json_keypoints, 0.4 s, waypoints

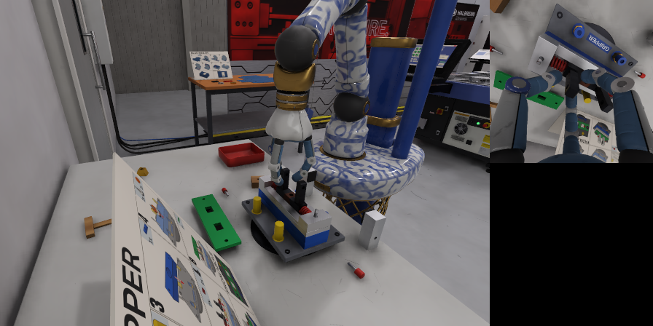R 505 100 128, 0 0 -100, 29 96 0, 31, tips 0 -23 147, 21 12 147, -20 12 147. Base. Camera 899 411 394, -60 -67 -44, -75 66 2
{"arm": {"points": [505.3, 99.6, 247.7, 497.8, 75.4, 127.7, 512.2, 123.9, 127.6], "thumb": [0.0, -23.0, 146.8], "index": [20.5, 11.6, 146.7], "middle": [-20.2, 11.7, 146.7]}, "base": [0.0, 0.0, 0.000]}

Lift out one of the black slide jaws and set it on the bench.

{"arm": {"points": [505.0, 99.6, 247.3, 499.3, 80.6, 127.3, 510.7, 118.8, 127.3], "thumb": [0.0, -17.2, 146.8], "index": [15.3, 9.0, 146.7], "middle": [-15.2, 8.7, 146.7]}, "base": [0.1, 0.0, 0.000]}
